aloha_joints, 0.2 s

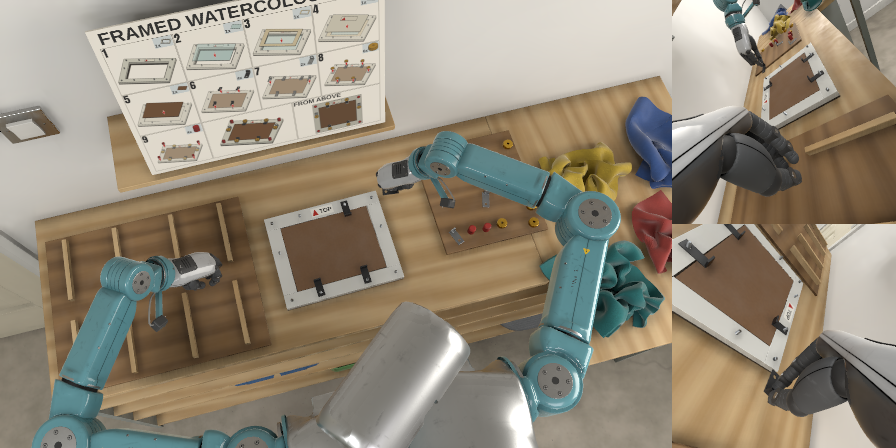R joints 103 41 -92 91 92 -57 -29, 590 -155 881, 16 -20 -97, 28 95 -15, 0, tips 15 41 124, 17 54 126, 7 45 64. L joints 88 75 -72 110 110 -64 -39, 473 291 908, 0 0 -100, -36 93 0, 5, tips 15 -37 125, 24 -57 125, 6 -57 126. Torso joints 205. Base. Camera 65 119 2159, 35 -9 -93, -25 -97 0
[1.536, 1.310, -1.264, 1.912, 1.919, -1.125, -0.688, 0.06, 0.015, -0.037, 0.125, 0.024, -0.057, 0.125, 0.006, -0.057, 0.126, 1.790, 0.713, -1.609, 1.596, 1.609, -1.002, -0.497, 0.00, 0.015, 0.041, 0.124, 0.017, 0.054, 0.126, 0.007, 0.045, 0.064, 0.205, 0.000, 0.000, 0.000]

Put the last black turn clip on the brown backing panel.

[1.536, 1.310, -1.263, 1.911, 1.920, -1.125, -0.689, 0.06, 0.015, -0.037, 0.125, 0.024, -0.057, 0.125, 0.006, -0.057, 0.126, 1.797, 0.610, -1.630, 1.703, 1.290, -1.004, 0.140, 0.00, 0.017, 0.051, 0.120, 0.018, 0.044, 0.122, 0.007, 0.045, 0.063, 0.205, 0.000, 0.000, 0.000]
